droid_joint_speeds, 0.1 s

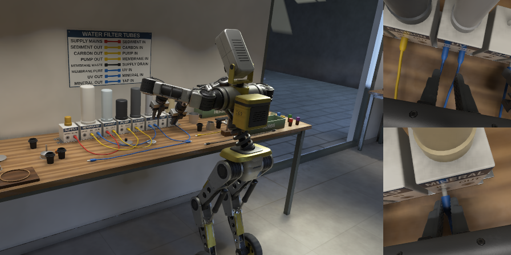R joints 92 -7 -116 67 -110 60 -94, 552 80 40, 50 1 -86, 1 -100 0, 13. L joints 106 52 -116 107 -105 62 -120, 514 240 111, 40 0 -92, 1 -100 0, 24. Torso joints 374. Base. Camera -1262 1278 727, 76 -57 -31, -58 -81 7

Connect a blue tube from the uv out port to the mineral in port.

[-0.01, -0.01, 0.01, -0.09, 0.04, -0.02, -0.10, 1.00, 0.00, 0.00, 0.00, -0.01, 0.00, 0.00, 0.00, 0.78, 0.000, 0.000, 0.000, 0.00]
